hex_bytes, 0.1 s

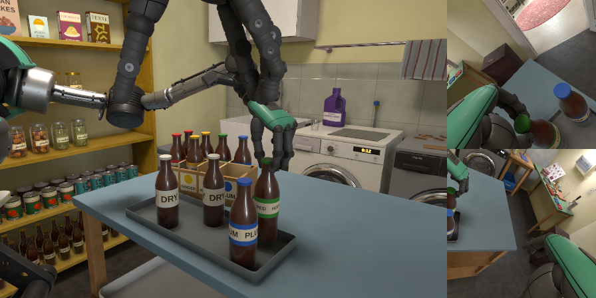R -26 13 261, 0 100 0, 97 0 25, 96, tips 15 -12 123, 21 106 124, 4 106 125, -13 107 122, -28 104 102. L 94 179 580, 1 100 0, -62 1 78, 17, tips 15 -28 124, 23 -62 126, 6 -59 125, -10 -41 57, -21 -41 52. Base. Camera 368, 0 25 97, 100 -1 0

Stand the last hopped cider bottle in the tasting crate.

8008008008008008000008008008008008008008008008008008008008008008007F58236D7800800800FAB8067EC7F98028137FB8028137F6800800800800800800800800800
